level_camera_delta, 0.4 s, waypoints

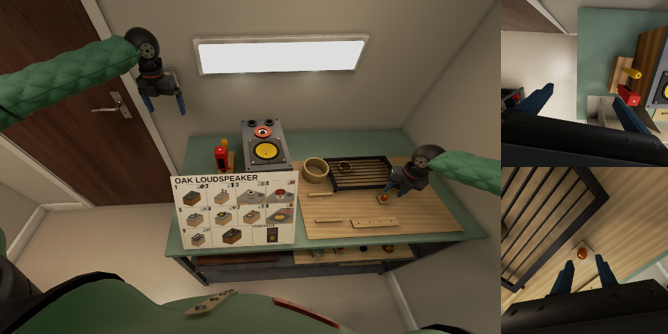R 583 694 432, 0 100 0, 89 0 -46, 40. L -304 425 612, 0 100 0, 99 0 -13, 110. Base. Camera 782, 0 78 63, 100 0 0

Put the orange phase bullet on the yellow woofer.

R493541503 L500501501 B500500500
